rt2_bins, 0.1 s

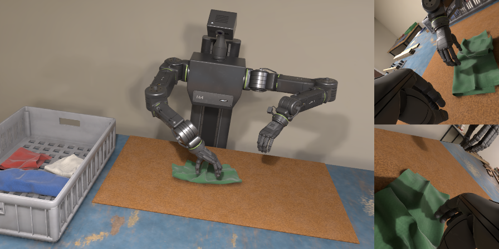R 590 25 36, 0 2 -100, -19 98 2, 60, tips 13 3 105, 17 76 106, 3 75 106, -11 76 102, -23 77 91. L 499 227 128, 8 -7 -99, -77 63 -11, 5, tips 13 -30 105, 17 -47 106, 3 -48 105, -10 -48 103, -23 -50 92. Base. Camera 1864 26 807, -91 -7 -41, -12 99 10

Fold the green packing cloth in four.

0 130 129 126 128 128 127 64 128 128 128 128 128 128 128 128 128 128 128 128 128 128 128 128 128 128 128 128 128 240 128 128 128 128 128 128 128 128 128 128 128 128 128 128 128 128 128 128
